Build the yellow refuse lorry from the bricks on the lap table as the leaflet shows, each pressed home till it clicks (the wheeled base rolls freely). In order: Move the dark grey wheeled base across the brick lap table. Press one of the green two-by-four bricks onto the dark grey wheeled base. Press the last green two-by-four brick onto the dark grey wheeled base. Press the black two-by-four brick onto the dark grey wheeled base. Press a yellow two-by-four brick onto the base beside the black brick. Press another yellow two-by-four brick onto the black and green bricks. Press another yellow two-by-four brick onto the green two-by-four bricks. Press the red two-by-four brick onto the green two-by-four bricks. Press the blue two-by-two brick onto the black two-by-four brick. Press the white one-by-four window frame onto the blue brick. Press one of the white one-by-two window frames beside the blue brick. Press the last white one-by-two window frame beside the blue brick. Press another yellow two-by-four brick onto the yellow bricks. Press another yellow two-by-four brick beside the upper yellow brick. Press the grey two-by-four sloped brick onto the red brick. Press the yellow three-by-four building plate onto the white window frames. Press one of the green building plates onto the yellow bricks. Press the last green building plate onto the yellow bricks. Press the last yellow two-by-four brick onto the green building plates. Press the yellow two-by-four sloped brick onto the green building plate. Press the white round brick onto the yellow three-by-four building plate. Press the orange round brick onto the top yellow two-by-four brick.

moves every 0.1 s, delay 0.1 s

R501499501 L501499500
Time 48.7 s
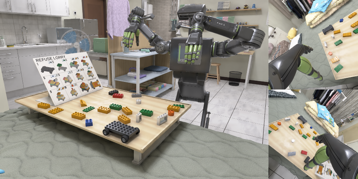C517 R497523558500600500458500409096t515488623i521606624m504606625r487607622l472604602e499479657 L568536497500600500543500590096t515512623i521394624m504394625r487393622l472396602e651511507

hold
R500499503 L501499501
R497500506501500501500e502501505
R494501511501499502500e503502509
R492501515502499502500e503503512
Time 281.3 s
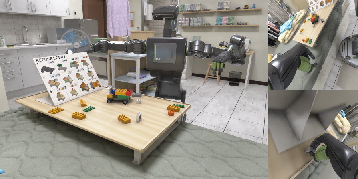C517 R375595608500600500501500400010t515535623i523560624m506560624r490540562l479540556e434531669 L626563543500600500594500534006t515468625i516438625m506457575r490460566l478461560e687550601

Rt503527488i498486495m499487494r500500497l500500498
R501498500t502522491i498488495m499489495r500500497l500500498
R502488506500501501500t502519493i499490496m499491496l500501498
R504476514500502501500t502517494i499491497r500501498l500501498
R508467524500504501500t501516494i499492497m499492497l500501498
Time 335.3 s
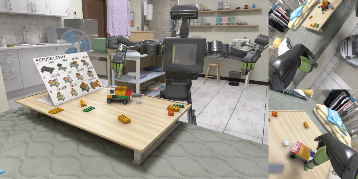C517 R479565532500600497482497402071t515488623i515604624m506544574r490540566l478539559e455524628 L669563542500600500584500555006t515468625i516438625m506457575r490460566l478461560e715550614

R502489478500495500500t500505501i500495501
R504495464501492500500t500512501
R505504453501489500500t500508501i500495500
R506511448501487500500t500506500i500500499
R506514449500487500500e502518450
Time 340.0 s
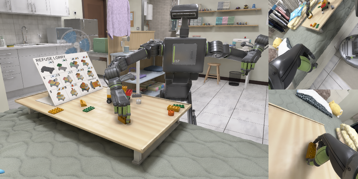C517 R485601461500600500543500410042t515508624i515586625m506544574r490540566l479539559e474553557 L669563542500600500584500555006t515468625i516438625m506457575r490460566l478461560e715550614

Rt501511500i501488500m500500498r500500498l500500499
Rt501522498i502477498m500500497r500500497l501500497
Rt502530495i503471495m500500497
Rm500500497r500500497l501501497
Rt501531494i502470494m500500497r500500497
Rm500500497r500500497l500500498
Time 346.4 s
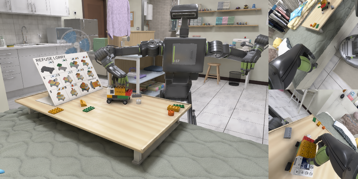C517 R478582524501600503594500466039t514510624i514583625m506546562r490543556l478542551e452539601 L669563542500600500584500555006t515468625i516438625m506457575r490460566l478461560e715550614

R499507499
hold
hold
hold
hold
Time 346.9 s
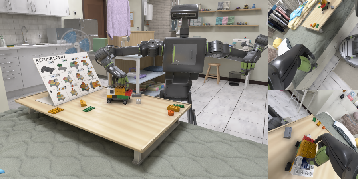C517 R478583524501600503594500466039t514510624i514583625m506546562r490543556l478542551e452539601 L669563543500600500584500555006t515468625i516438625m506457575r490460566l478461560e715550614

hold
hold
R499502499t501516499i502485499
R500499499500500500500t500501500i500499500
R500499499t500498500i500502500
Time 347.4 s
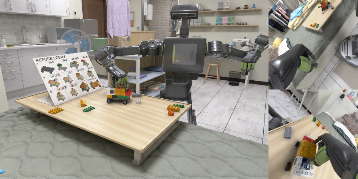C517 R477582524501600503594500466040t514509624i515583625m506546562r490543556l478542551e453539601 L669563542500600500584500555006t515468625i516438625m506457575r490460566l478461560e715550614

Rt500497500i500504500
Rt500494500i500506500m500499503r500499502l500499501
R500498500i500506500m500498507r500496503l501498505
R500492500t500498500i500502500m500498507r500499505l500499503
R500486499499499500500t501506500i501493500m500499508r500499509l501498507
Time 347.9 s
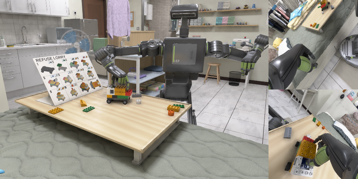C517 R477582524501600503594500466050t514503624i515591625m506544567r490540558l478541554e452538601 L669563542500600500584500555006t515468625i516438625m506457575r490460566l478461560e715550614

R500486499499495500500t501511500i501488500r500500507
R500488499499491500500t500511500i500488500
R500493499498489501500t500510500i500488500l500500501
R500498498498490501500t500509500i500488500
R500500498499494501500t500509500i500488500
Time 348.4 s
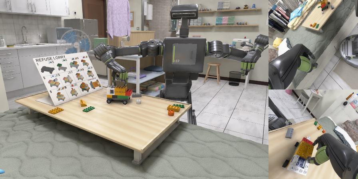C517 R477576524500600499598499479028t515516625i515574625m506543574r490540566l479539560e453539599 L669563542500600500584500555006t515468625i516438625m506457575r490460566l478461560e715550614

Rt500509500i500495500
R500499500t500510500i500495500
Rt500503499i500494499
Rt501513496i502483495m500500498r500500498l500500498
Rt500504499i500496499m500501500r499500500l500500499
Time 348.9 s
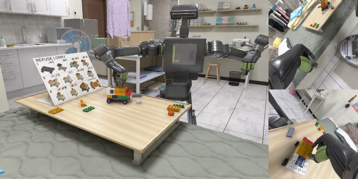C517 R477576524500600499598500482009t515528624i515562625m506543574r490540566l479539560e453540597 L669563542500600500584500555006t515468625i516438625m506457575r490460566l478461560e715550614

Rt501514497i502490497m500500499r500500498l500500498
Rt500497501i499504502m500500501r500500501l500500501
Rt501507498i501493498m500500499r500500499l501500499
Rt499492503i498510503m500500501r500500502l501500501
Rt499494502r500500501
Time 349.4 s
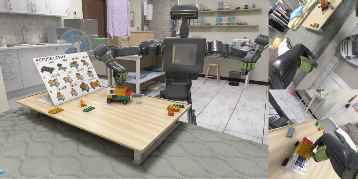C517 R477576524500600499598500482000t516538622i517553623m506543573r490540565l479539558e453540597 L669563542500600500584500555006t515468625i516438625m506457575r490460566l478461560e715550614

hold
Rm500500501l500500501
R500500500i500501500
R500503500
R500505499
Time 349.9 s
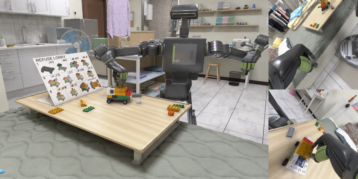C517 R477576524500600499598500482008t515531624i515563626m506544575r490540566l479539560e453540597 L669563542500600500584500555006t515468625i516438625m506457575r490460566l478461560e715550614

R500506499
R500506500
R500506500
R499507500
R498510500
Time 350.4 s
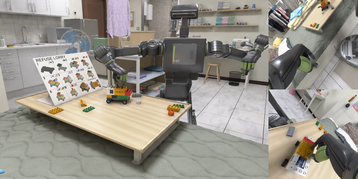C517 R477579524500600499598500482007t515531624i515562625m506544575r490540566l479539560e453540598 L669563542500600500584500555006t515468625i516438625m506457575r490460566l478461560e715550614

R497512500
R497513500
R497513499i500502500
R498513500
R498514500
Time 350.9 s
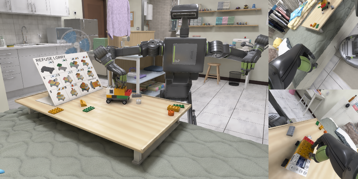C517 R477579524500600498598500482007t515531624i515563625m506544575r490540566l479539560e453540598 L669563543500600500584500555006t515468625i516438625m506457575r490460566l478461560e715550614

R498514500502499501500
R498514500502499503500t501506499i501494499m500500498r500500499l500500499
R498514500502500504500t502513496i502487496m500500497r500500497l500500497
R498514500502500504500t502518494i503485495m500500497l501500497
R499513500t502516495i502488496m500500497r500500497e500499499
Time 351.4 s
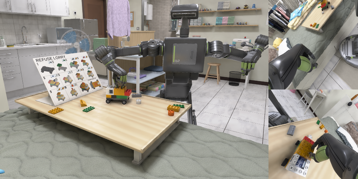C517 R477580524496600499598504482002t515534623i516558623m506544572r490540564l479539558e453540597 L669563543500600500584500555006t515468625i516438625m506457575r490460566l478461560e715550614

Rm500500497r500500497l501501497e500499501
Rm500500497
Rt501513496i501492497m500500497r500500497l500500498
Rt501510497i501495498m500500497r500500497l500500498
Rt501508498i500497499m500500497l500500498
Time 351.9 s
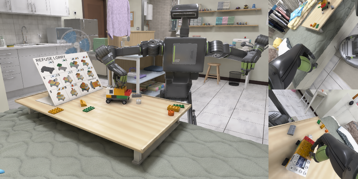C517 R477580524495600499598505482002t515534623i516557623m507544568r490540560l479540554e453540597 L669563543500600500584500555006t515468625i516438625m506457575r490460566l478461560e715550614

Rt501506499i500498500m500500497r500501498l500501498
Rt501507498i500497500m500500497
Rm500501498r500501499l500501499
Rm500501498r499501499l500501499
Rt501505499i500499500
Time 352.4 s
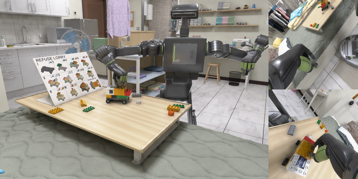C517 R477580524495600499598505482002t515533623i516557623m507545563r490541557l478541552e453540597 L669563543500600500584500555006t515468625i516438625m506457575r490460566l478461560e715550614

Rt501504499i500501500r500501499
R498510500t501503500i500501501m500500501r500501500l500500501 L496495495
R499506500t500500501i499504501m500499505r500500502l501498502 L491487489500498500500
R499502499500500500500t500496501i499507502m500499509r500498507l501498506 L482485479500495500500t500512500i499488500
R499500499t500494501i499508502m499499509r500499505l501498507 L473489470500493500500t500524500i499476500
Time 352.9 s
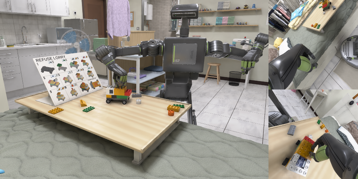C517 R477580524495600499598505482002t515534624i516558623m507544566r490542558l479540553e453540597 L667560539500600500582501557007t515469625i516438625m506457575r490460566l478461560e716548611

R499497499i499507502 L467496465500493500500t500530500i499470500
R500494499i499506502r500500502l500500502 L463501464500492500500
R501487502499501499500i499504501m500500502r500500502l500500501 L461505467500491500500
R503478507500503499500i499500500r500500502 L460506470499491500500i501498500
R506473518500508500500i500499500r500500502 L458505473499491500500
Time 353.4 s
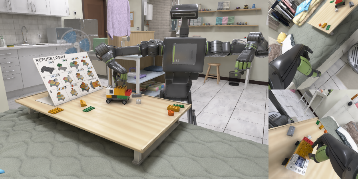C517 R477575524496600499598504481012t515528625i515567626m506543574r490541564l479539559e453539598 L647560521500600501573499568054t515500625i514406625m506457575r490460566l478461560e719533588

R511472530500514499500i500498500 L456505476499491500500
R514475538500517498500 L455505479499490500500e481476447
R515481541500518498500e506469557 L453505483499490501500e475475448
R515485541500518498500 L452505486498491501500e469478449
R514486540500519498500 L451506488499491500500e464479449
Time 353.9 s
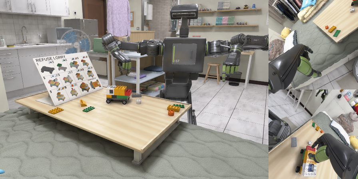C517 R484563542497600500589503454011t515528625i515565626m506543574r490541566l479539559e453526620 L622563510500600501560499580055t515501625i515406625m506457575r490460566l478461560e710520559

R514490539500518498500 L451506491499491500500e459480452
R514494537499517498500 L451506494499491500500
R512502531500514498500 L454509497499492500500
R508509521500510499500 L457514500499493501500
R504510510500505499500 L467517501500494501500
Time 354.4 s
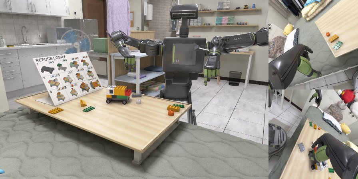C517 R491561561500600499571500429011t515528625i515565626m506543574r490541566l479539559e466514649 L595567507501600500547500588055t515501625i515406625m506457575r490460566l478461560e686510533

R502505503 L480517500e475502485
L491512500499498500500
L498505500
hold
hold
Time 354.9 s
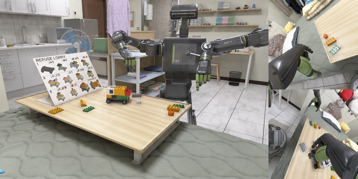C517 R491563563501600499569499427011t515528625i515565626m506543574r490541566l479539559e469513653 L587573507500600500542500591055t515501625i515406625m506457575r490460566l478461560e673511525

hold
hold
hold
L501500501
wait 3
B500500498
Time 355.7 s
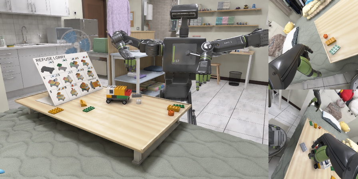C517 R491563563501600499569499427011t515528625i515565626m506543574r490541566l479539559e469513653 L587573508500600500542500591055t515501625i515406625m506457575r490460566l478461560e674511525

B500500491
B500500481
B500500471
B500500462
B500500454
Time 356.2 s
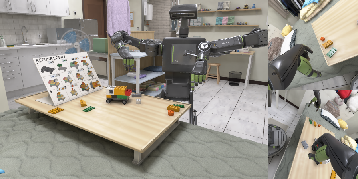C517 R488563570501600499564499423011t515528625i515565626m506543574r490541566l479539559e471513659 L580573508500600500548500588055t515501625i515406625m506457575r490460566l478461560e669511521

L501499500 B500500446
B500501439
B500501433
B500500428
B500500425
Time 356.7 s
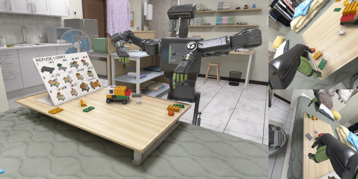C517 R482563593500600499545499411011t515528625i515565626m506543574r490541566l479539559e485513683 L557573512500600500567500574055t515501625i515406625m506457575r490460566l478461560e648511505

B501500422
B501500421
B500500420
B500501421
B500501424
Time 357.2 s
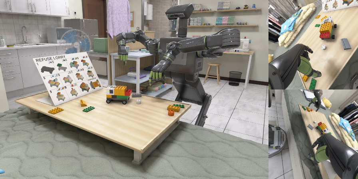C517 R481563625500600499516499401011t515528625i515565626m506543574r490541566l479539559e510513709 L529573525500600500586500551055t515501625i515406625m506457575r490460566l478461560e614511492

B500500429
B500500433
B500500439
B500500445
B500500454
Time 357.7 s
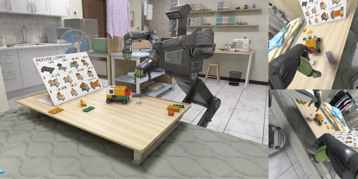C517 R488563652500600499490499401011t515528625i515565626m506543574r490541566l479539559e540513726 L509573543500600499596500527055t515501625i515406625m506457575r490460566l478461560e581511489

B500500462
B500500471
B500500480
B500500490
hold
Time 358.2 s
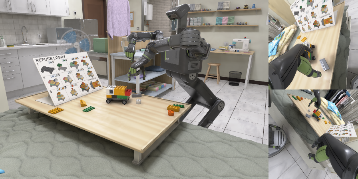C517 R494563663500600499478499402011t515528625i515565626m506543574r490541566l479539559e556513731 L502573553500600499599500516055t515501625i515406625m506457575r490460566l478461560e565511491

hold
L501509498
L501518497
L501525497
L500527497
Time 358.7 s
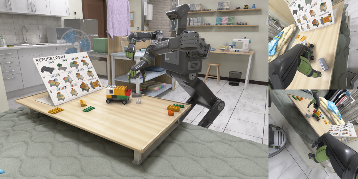C517 R494563663500600499478499402011t515528625i515565626m506543574r490541566l479539559e556513732 L502579552500600500599500516055t515501625i515406625m506457575r490460566l478461560e564514490

L501523497
L501515498
L501507499501499500500
L500502499
L500500499500500500500
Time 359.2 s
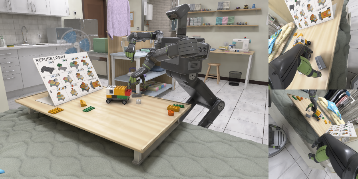C517 R494563663500600499478499402011t515528625i515565626m506543574r490541566l479539559e556513732 L502588551500600500599500517055t515501625i515406625m506457575r490460566l478461560e563521490

hold
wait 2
L500507499e498501501
L499516499500501500500e496506502
L499521500
L500522500
